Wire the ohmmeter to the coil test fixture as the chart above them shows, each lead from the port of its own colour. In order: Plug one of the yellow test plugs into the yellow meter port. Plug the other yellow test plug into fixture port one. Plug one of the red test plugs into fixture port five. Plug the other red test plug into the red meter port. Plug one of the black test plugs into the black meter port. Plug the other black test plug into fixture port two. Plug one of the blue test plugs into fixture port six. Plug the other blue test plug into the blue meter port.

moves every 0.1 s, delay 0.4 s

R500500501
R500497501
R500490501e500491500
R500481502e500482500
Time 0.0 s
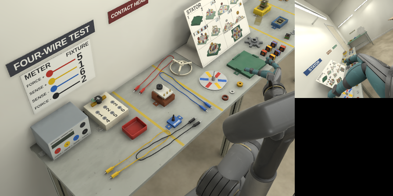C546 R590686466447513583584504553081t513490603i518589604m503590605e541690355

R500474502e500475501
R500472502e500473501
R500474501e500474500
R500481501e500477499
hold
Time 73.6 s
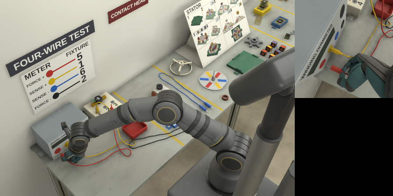C546 R420773429425564483555574539000t514530590i516545592m505537556e513692423

R497499504
R498499503
Rt501503499
Rt501504499i501496498
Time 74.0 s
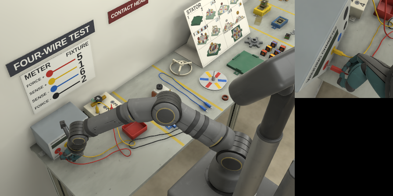C546 R418773430425564483555574539000t514530590i516545592m505537556e512693424

Rm500500499
Rt501505498i501495497
Rm500501498
R499499503t502508496i502492495
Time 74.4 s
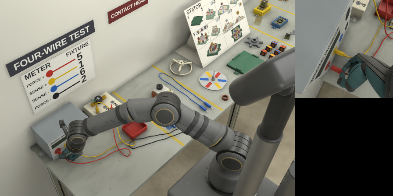C546 R418772431425564483555574539000t514530590i516545592m505537556e512694424

R498499504t503513493i503488492m500500499
R496499506t502514492i501486491m500500499
R494498507501499501500
R494498506i502487491m500500499
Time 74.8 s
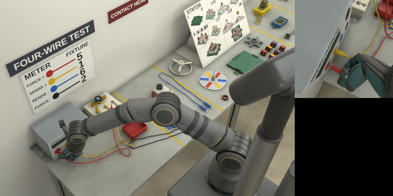C546 R418772431425564483555574539000t514530590i516545592m505537555e512694424

R494497506
R493496508m500500499
R492496509
R491495510
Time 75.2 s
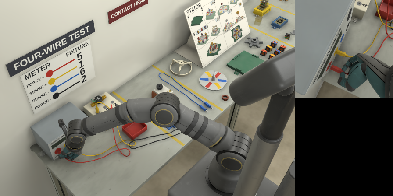C546 R417772431425564483555574539000t513531590i516544592m505538554e511695424

R490495511
R489495512
R488496514
R487496516
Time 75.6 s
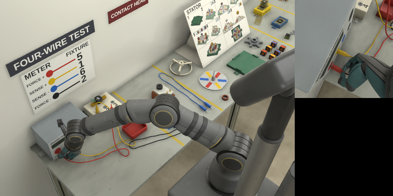C546 R416772431425564483555574539000t513532590i516545591m505538553e511696424

R499501502500500500500
hold
hold
hold
